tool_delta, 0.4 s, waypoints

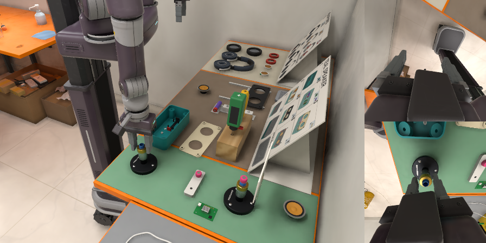R -126 581 619, 0 100 0, 96 0 -26, 40. L -5 410 1387, 0 100 0, -20 0 -98, 94. Base. Camera 1462, 0 61 79, 100 0 0

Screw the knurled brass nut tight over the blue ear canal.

R499500500500500500460 L500500500500500500500 B500500500
